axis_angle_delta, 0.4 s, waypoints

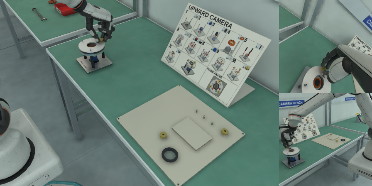R 642 345 120, 0 0 -100, 99 -17 0, 11, tips 15 50 175, 35 81 177, 7 83 178, -15 61 80, -31 60 72. Camera 101 -565 720, 48 56 -68, 76 -65 0

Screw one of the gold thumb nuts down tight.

position: 0.1 0.1 -0.1; rotation: 0.04 -0.01 -1.00 9.8; gripper: 0.0; thumb: 2.0 3.8 -1.6; index: -0.5 -1.9 -0.9; middle: 0.0 -2.0 -1.0; ring: 0.1 0.0 0.0; little: 0.1 0.0 0.0
